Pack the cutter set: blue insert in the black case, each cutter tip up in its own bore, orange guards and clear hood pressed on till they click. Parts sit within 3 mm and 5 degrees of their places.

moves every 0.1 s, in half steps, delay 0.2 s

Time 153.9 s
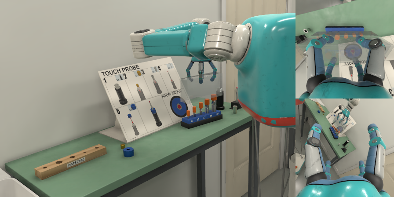C515 R680547591402518511513515598126t500427623i572500623m500572623r428500623e738585533 L550577597498600499480499402070t500543623i542500623m500460623r460500623e494531554

L499538498i458498483m498542481r541498482
L502522499i458498483m498542481r541498482
Li458498483m498542482r541498482
Li458498483m498542482r541498482
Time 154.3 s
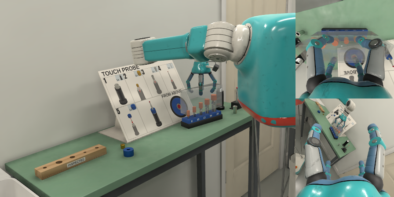C515 R680546591402518511513514598126t500427623i572500623m500572623r428500623e738585533 L550589597499600499480499402070t500543623i542500623m500460623r460500623e494537553

Li458498483m498542481r541498482
Li458498483m498542481r541498482
L499504498i458498483m498542481r541498482
L499512498i458498483m498542482r541498482
L499512498i458498483m498542482r541498482
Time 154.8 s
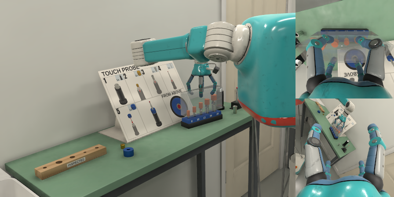C515 R680546591402518511513514598126t500427623i572500623m500572623r428500623e738585533 L550590597499600499480499402070t500543623i542500623m500460623r460500623e494537553

L500506500i458498483m498542481r541498482
L500504500i458498483m498542481r541498482
L502504499i458498483m498542481r541497482
L500504497i458497483m498542482r541497482
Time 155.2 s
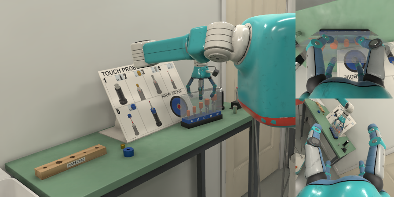C515 R680546591402518511513514598126t500427623i572500623m500572623r428500623e738585533 L550593597499600499480499402070t500543623i542500623m500460623r460500623e494539553

L499504498i458497483m498542482r541497482
L499502498i458497483m498542481r541497482
Li459497483m498542481r541497482
Li459497483m498542481r541497482
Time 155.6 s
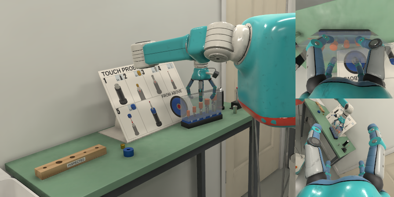C515 R680546591402518511513514598126t500427623i572500623m500572623r428500623e738585533 L550595597499600499480499402070t500543623i542500623m500459623r460500623e494540553

Li459497483m498542481r541497482
Li459497483m498542481r541497482
L500502497i459497483m498542481r541497482
L500508500i459497483m498542481r541497482
L500512500i459497483m498542481r541497482
L499512498i459497483m497542481r541497482
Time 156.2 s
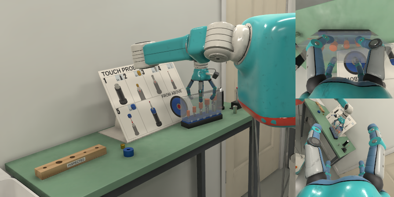C515 R680546591402518511513514598126t500427623i572500623m500572623r428500623e738585533 L550596597499600499480499402070t500543623i542500623m500460623r460500623e494540552

L499512498i459497483m497541482r541497482
L499518498i459497483m497541482r541497482
L499520498i459497483m497541482r541497482
L499520498
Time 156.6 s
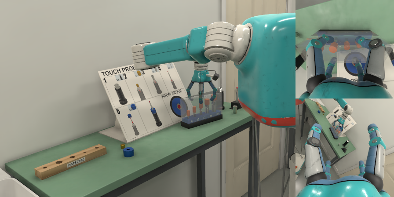C515 R680546591402518511513514598126t500427623i572500623m500572623r428500623e738585533 L550597597499600499479499402070t500543623i542500623m500460623r460500622e494541552

L499514498
L497506500
L497500500
L499494498
L499492498500500500500
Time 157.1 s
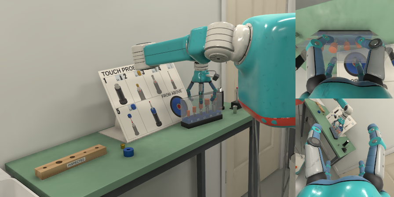C515 R680547591402518511513514598126t500427623i572500623m500572623r428500623e738585533 L550597597499600499479499402070t500543623i542500623m500460623r460500622e495541552

L499490498
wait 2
L499492498t500483497i475500494m500525494r524500494
L499494498t500498500i497500500m500503500r503500500
R500498497 L499496498t500501500i501500500m500499500r499500500
Lt500502500i502500500m500498500r498500500
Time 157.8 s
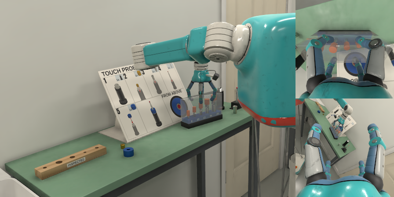C515 R680546591402518511513514598126t500427623i572500623m500572623r428500623e738585533 L550597597499600499479499402071t500543623i543500623m500459623r459500623e494541552

L499496498t500503500i503500500m500497500r497500500
L499492498t500506500i506500500m500492500r492500500
L500478500t500514500i514500500m500484500r483500500
L500460497t500514500i515500500m500486500r485500500
L497434492510500500500t500507500i508500500m500492500r491500500
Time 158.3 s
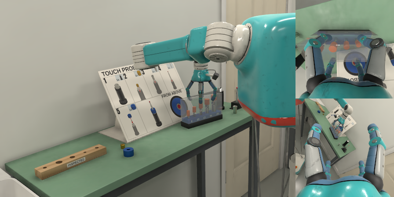C515 R680547591402518511513514598126t500427623i572500623m500572623r428500623e738585533 L550596597499600499479499402083t500549623i548500623m500453623r454500623e494541552

L492414486520500499500i501500500r498500500e474450480
L485406471527500499500t500498500
L482408455530500499500
L482416445530500499500t500499500
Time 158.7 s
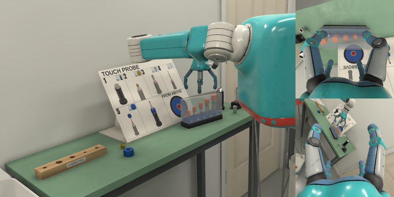C515 R680547591402518511513515598126t500427623i572500623m500572623r428500623e738585533 L549581595499600509480509402103t500558623i558500623m500442624r442500623e491534550

L486428444526500500500
L489448455518500501500
L494464469511500501500
L498482484
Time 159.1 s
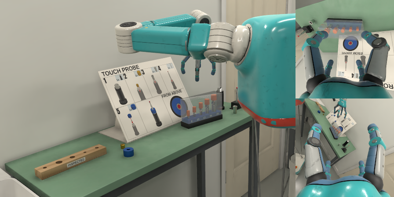C515 R680546591402518511513514598126t500427623i572500623m500572623r428500623e738585533 L545564585499595530480529406102t500557623i558500623m500442624r442500623e483523538

hold
hold
hold
hold
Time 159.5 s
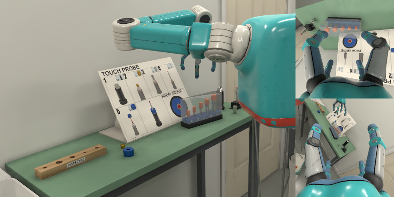C515 R680547591402518511513514598126t500427623i572500623m500572623r428500623e738585533 L545561582499594533479532407102t500557623i558500623m500442624r442500623e481519534

hold
hold
hold
hold
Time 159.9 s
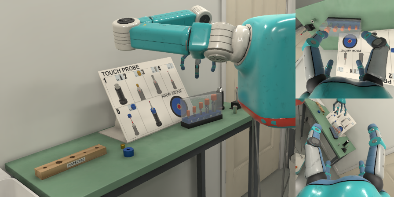C515 R680547591402518511513514598126t500427623i572500623m500572623r428500623e738585533 L545561582499595533479532407102t500557623i558500623m500442624r442500623e481519534

hold
hold
hold
hold
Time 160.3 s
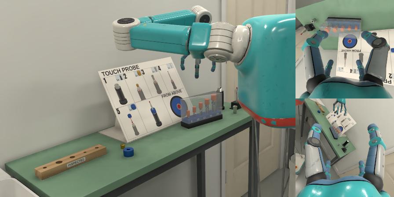C515 R680547591402518511513514598126t500427623i572500623m500572623r428500623e738585533 L545561582499595533479532407102t500557623i558500623m500442624r442500623e481519534

done
